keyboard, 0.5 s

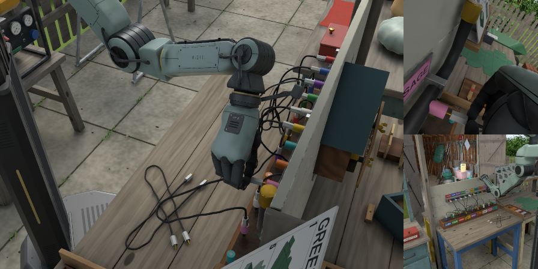R 95 698 612, 17 98 -8, -52 1 -86, 0, tips 20 44 129, 25 63 132, 9 52 85, -14 49 76. Base. Camera 980, 0 68 74, 100 0 0

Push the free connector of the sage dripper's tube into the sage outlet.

> d10 r3 s4 thumb 0 4 -2 index 0 -2 -2 ring 0 0 -1
